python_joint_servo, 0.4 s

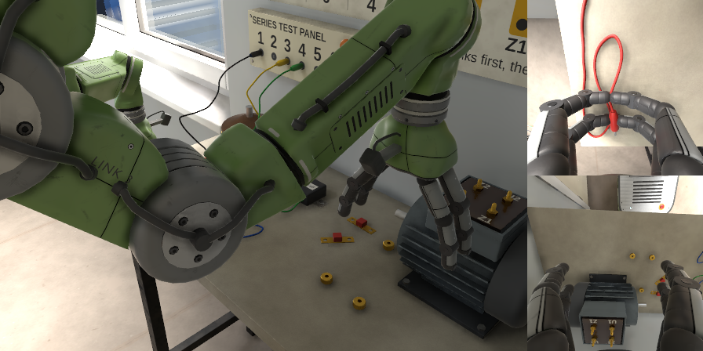R joints 13 -36 66 88 105 164 3, 376 -263 207, 0 0 -100, 0 100 0, 126, tips 18 -74 147, 18 74 147, -18 74 147, -18 -74 147. L joints 33 -24 63 40 153 93 -156, 382 393 1, 2 0 -100, -8 -100 0, 0, tips 18 0 128, 18 -13 128, -18 -12 131, -18 10 129. Torso joints 803. Base. Camera -78 -494 577, 59 62 -52, 71 -70 -3
right.servo_j([0.220, -0.635, 1.160, 1.537, 1.837, 2.871, 0.046])
right.gripper.move(0.126)
right.move_thumb(0.018, -0.074, 0.147)
right.move_index(0.018, 0.074, 0.147)
right.move_middle(-0.018, 0.074, 0.147)
right.move_ring(-0.018, -0.074, 0.147)
left.servo_j([0.583, -0.424, 1.099, 0.699, 2.666, 1.628, -2.727])
left.gripper.move(0.000)
left.move_thumb(0.018, 0.000, 0.128)
left.move_index(0.018, -0.013, 0.128)
left.move_middle(-0.018, -0.012, 0.131)
left.move_ring(-0.018, 0.010, 0.129)
torso.move(0.803)
base.move(0.000, 0.000, 0.000)

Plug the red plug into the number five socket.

left.servo_j([0.583, -0.478, 1.186, 0.738, 2.627, 1.722, -2.766])
left.move_thumb(0.018, -0.010, 0.121)
left.move_index(0.018, 0.001, 0.119)
left.move_middle(-0.018, 0.009, 0.117)
left.move_ring(-0.018, -0.007, 0.118)
